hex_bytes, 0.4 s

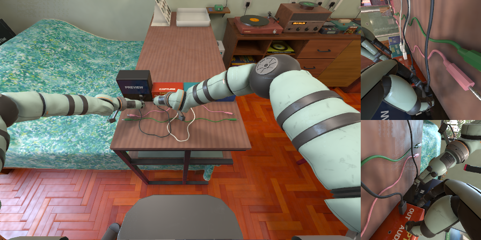R -89 493 481, 0 65 76, -100 0 0, 19, tips 13 17 104, 13 62 106, 5 36 62. L -212 540 500, 0 65 76, -100 0 1, 8, tips 13 -24 104, 13 -53 106, 5 -37 53. Base. Head 0 49. Camera 572, 0 81 59, 100 0 0

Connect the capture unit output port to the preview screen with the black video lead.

800800800800800800C0E8008008008008008008008008007D080183B800800800FFF800800800800800800800800800800800800800800
